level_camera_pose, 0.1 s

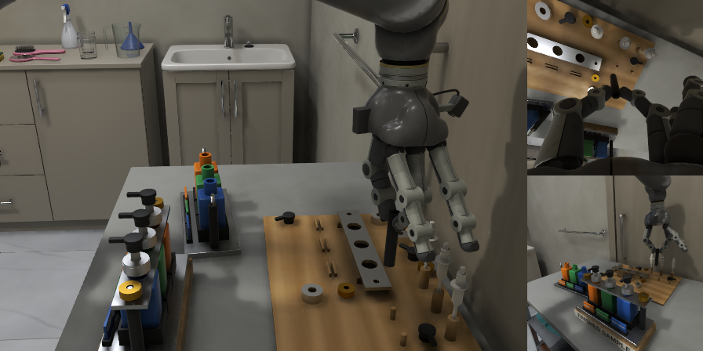R 177 357 654, 3 100 -6, 33 -6 -94, 9, tips 0 -16 175, 30 115 165, 0 16 177, -30 115 165. Camera 537, 0 42 91, 100 0 0
R544589414503600494533494406009t500500500i500500500m500500500r500500500

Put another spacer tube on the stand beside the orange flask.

R537581424503600494545493411000t500512495i500492505m500480492r500492505
